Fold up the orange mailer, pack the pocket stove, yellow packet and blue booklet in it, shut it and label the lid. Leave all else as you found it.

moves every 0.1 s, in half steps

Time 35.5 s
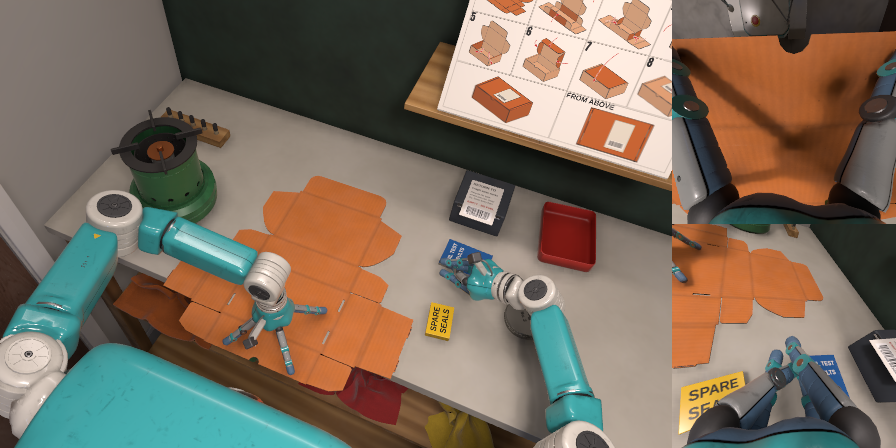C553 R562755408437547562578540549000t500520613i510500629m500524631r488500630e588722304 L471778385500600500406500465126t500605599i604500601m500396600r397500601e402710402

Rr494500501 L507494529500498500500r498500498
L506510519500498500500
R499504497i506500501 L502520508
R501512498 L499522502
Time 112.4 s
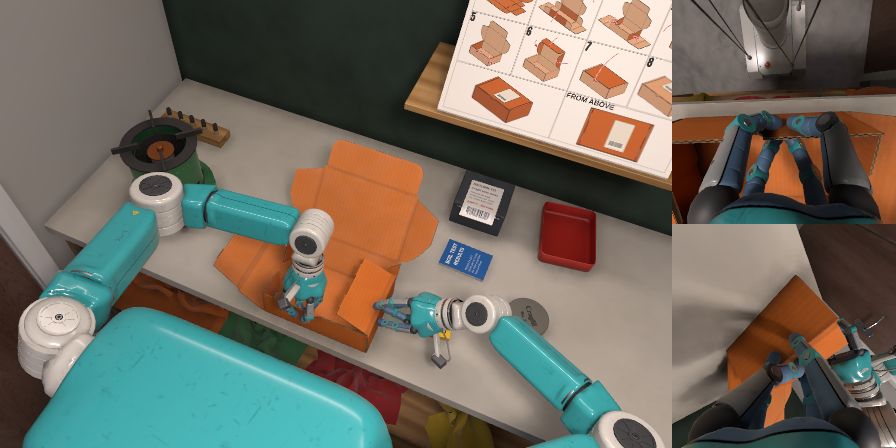C553 R530760384428561533444421524000t500521611i517500631m500528631r485500630e602715304 L484765387488597477406481470005t500513620i512500620m500495622r495500622e420711414

Rt500502499m500477495r496500501 Li471499477m500536461
Rm500476496r495500501
Rt500502499
Rm500478495r495500501 Li471499477m500536460
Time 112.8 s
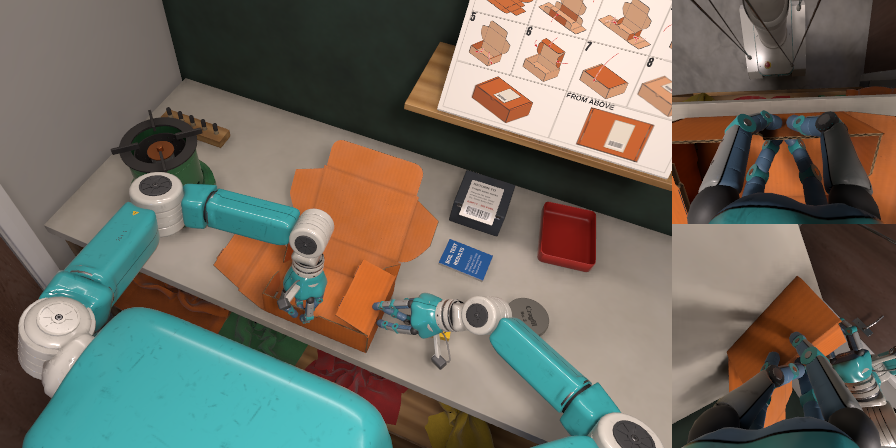C553 R530760384427560533445420524000t500521611i518500631m500528632r483500630e602716304 L484765387488597477406481470005t500513620i512500621m500495622r495500622e420711414

Lt500492496i484499490m500522483r520500486
Rm500476493 Lt500499500i499500500m500501500r501500500
Rt500502498m500478494 Lt500501500i501500500m500499500r499500500
Ri499500500m500476495 Lt500503500i503500500m500498500r498500500
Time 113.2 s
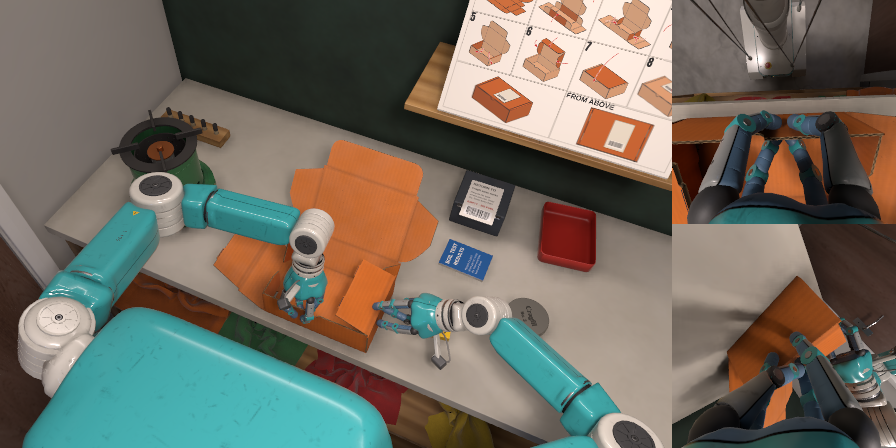C553 R530760384427560534445420524000t500521611i518500631m500528632r482500631e602716304 L484764387488597477406481470008t500515621i513500621m500493623r493500623e420711413

Rt500501499m500475494 Lt500504500i504500500m500497499r498500499
Rt500502498m500475493r498500500 Lm500498499
Rt500502499m500470491r501500500 Lt500501500r499500499
Rt500502498r502500500 Lm500494500r493500500
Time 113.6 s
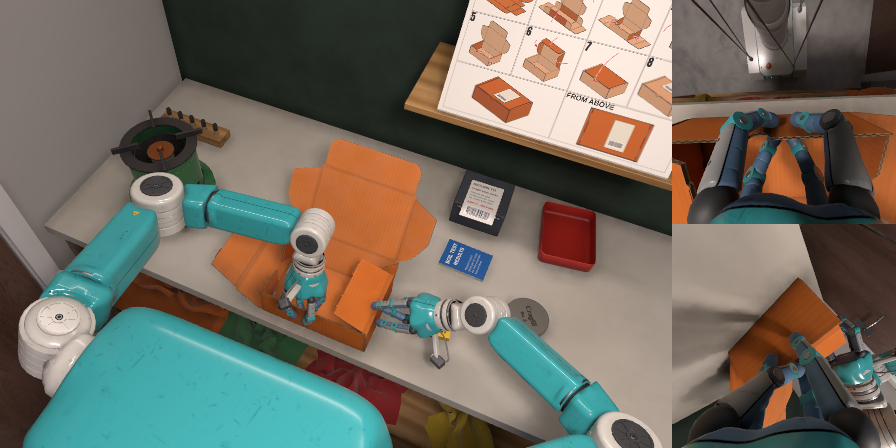C553 R530761385427560533445420524000t500521611i518500631m500529632r480500631e602716305 L485764387488596476406481471014t500518621i516500621m500490622r491500622e420711413

Rm500470491 L499484502t500508502i509500502m500484501r483500501
Rm500469490 L499460502i510500502m500483501r482500501
Rt500501499 L500444500t500508502
L500440500i505500500
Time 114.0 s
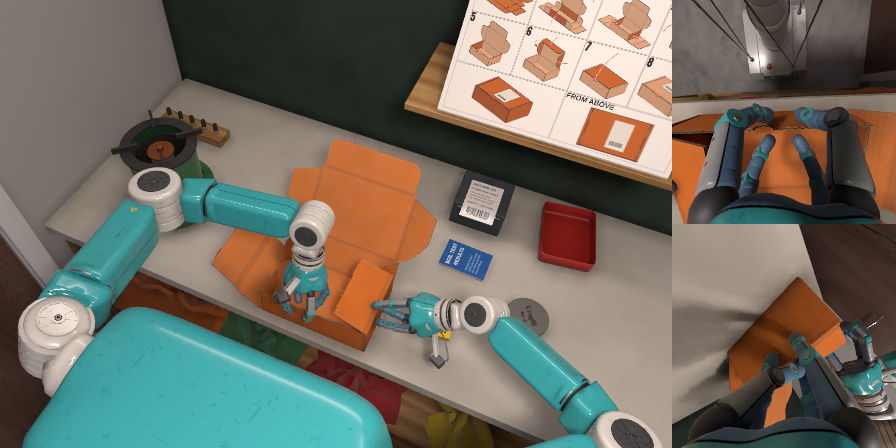C553 R529760385427560533445420524000t500522611i517500631m500528632r481500631e602716305 L485757387488596476406481471037t500526623i525500623m500475623r475500623e420707414

L497450523i503500500
Rt500501499 L493470562504498497500
L491484588506496497500
L489488596506498497500
